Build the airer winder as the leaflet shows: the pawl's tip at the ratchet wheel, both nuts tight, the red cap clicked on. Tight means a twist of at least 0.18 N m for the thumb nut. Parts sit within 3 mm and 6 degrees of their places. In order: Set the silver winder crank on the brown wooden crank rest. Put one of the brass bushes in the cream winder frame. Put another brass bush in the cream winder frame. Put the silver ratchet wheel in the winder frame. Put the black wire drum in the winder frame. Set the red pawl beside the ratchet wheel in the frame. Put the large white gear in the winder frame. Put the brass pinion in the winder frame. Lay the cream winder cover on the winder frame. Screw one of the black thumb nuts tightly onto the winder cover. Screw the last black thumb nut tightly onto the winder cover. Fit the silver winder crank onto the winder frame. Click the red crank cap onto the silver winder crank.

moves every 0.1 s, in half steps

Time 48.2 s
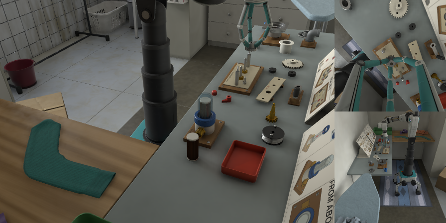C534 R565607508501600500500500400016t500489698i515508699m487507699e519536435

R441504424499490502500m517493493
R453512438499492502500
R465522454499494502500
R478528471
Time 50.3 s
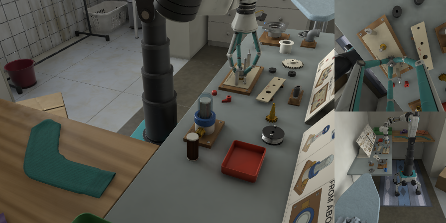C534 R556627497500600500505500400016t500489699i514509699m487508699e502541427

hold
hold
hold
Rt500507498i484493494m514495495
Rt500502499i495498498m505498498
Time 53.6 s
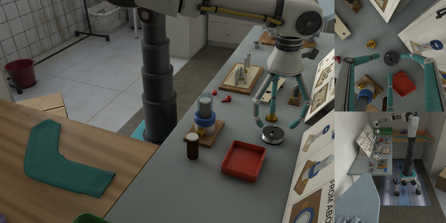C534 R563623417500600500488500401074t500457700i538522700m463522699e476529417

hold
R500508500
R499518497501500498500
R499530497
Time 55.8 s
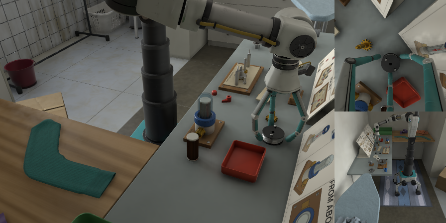C534 R563633416501600500488500401065t500461700i534519700m466520699e477533418

Rt500506500i495498500m504498500
Rt500506500i495498500m504498500
Rt500506500i495498500m504497500
Rt500506500i495497500m504497500
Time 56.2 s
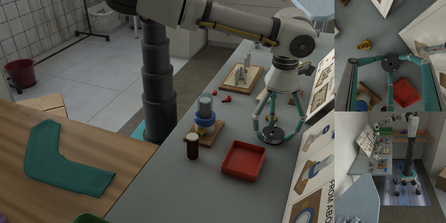C534 R563633416500600500488500401053t500469700i529517700m470517699e477533418

Rt500506500i495497500m504497500
Rt500506500i495497500m504498500
Rt500502500i499499500m501500500
Rt500507498i491495498m509495498
Rt500513495i483490494m517490495
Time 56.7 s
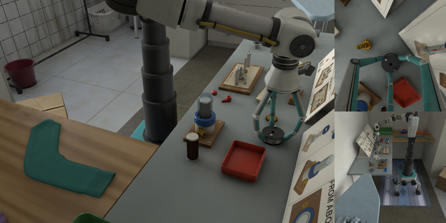C534 R563633416500600500488500401047t500472700i526516700m472516700e477533418

Rt500518494i477486492m522487493
Rt500516495
R498492504i479487493
R498486504t500515496
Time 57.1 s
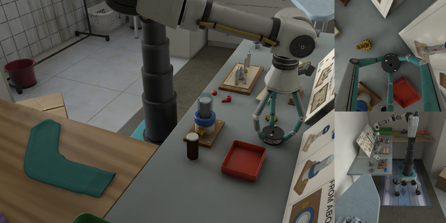C534 R563633416500600500488500401044t500474698i525515699m473515699e477533418

R499472502
R499458502
R498442504
R499430506
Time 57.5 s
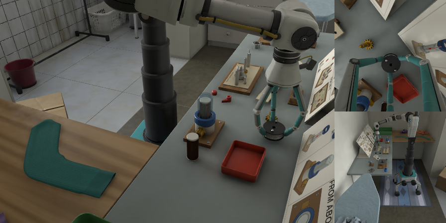C534 R563628416501600500488500401044t500474698i525515699m473515699e476532417

R498426514
R498432525
R498446545
R498462565
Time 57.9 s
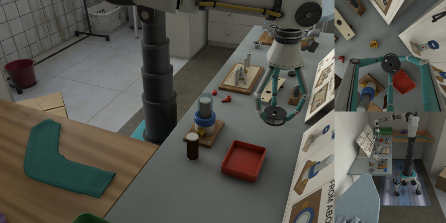C534 R563618419501600500488500401044t500474698i525515699m473515699e475528417

R499474582e504492500
R497482601e513494501
R497484618
R496484635
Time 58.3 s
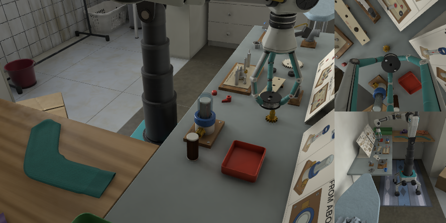C534 R563615433501600500488500401044t500474698i525515699m473516699e476527417

R495484646502498501500
R495484653
R496484655i478487493m522488493
R497484658
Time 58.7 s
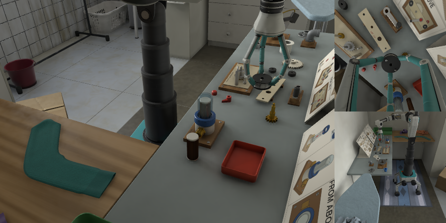C534 R563613457501600500488500401044t500475698i525515699m474516699e483529418

R497486658499498502500
R496486655
R495486648e586516533
R496486640e584514537
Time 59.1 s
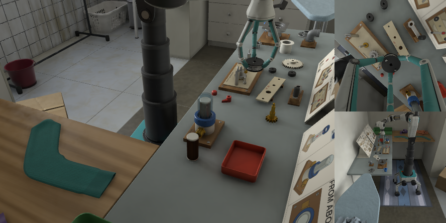C534 R563611482500600500489500401044t500475698i525515699m474516699e497533423

R496486625
R495490611
R496494594
R497502577
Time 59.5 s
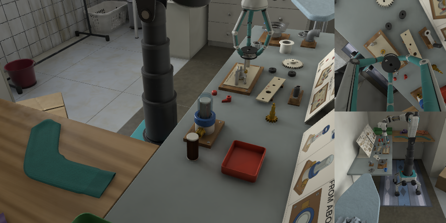C534 R562609500500600500489500401044t500475698i525515699m474516699e510535429

R497508557
R497514536t500514497i478488493
R498514521
R498510510501498498500
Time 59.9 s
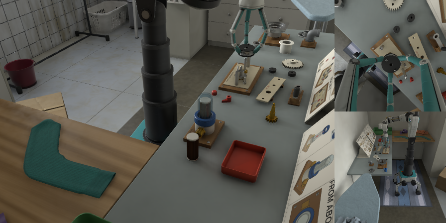C534 R562611508500600500489500401044t500474699i525515699m474516699e515537433

hold
hold
R499496502500500500500
hold
